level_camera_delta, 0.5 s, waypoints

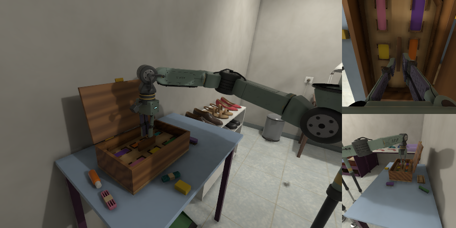R -89 327 620, 0 100 -1, -81 1 58, 17. Base. Camera 456, 1 36 93, 100 -3 0

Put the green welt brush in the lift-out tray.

R565483661499433508521 B500500500
